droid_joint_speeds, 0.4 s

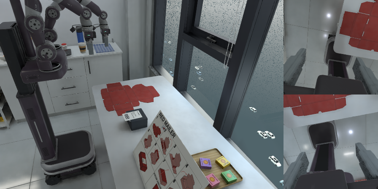R joints -7 -8 7 126 0 55 7, 312 -158 430, 0 0 -100, 0 -100 0, 94. L joints 1 20 15 93 0 51 -1, 467 197 358, 0 0 -100, 0 -100 0, 94. Torso joints 792. Base. Camera 226 -1389 838, 29 80 -53, 94 -33 1

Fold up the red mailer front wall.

[0.03, 0.00, 0.05, 0.06, -0.01, -0.15, -0.02, 0.00, -0.05, -0.02, 0.05, 0.06, 0.01, -0.13, 0.04, 0.00, -0.001, 0.000, 0.000, 0.000]
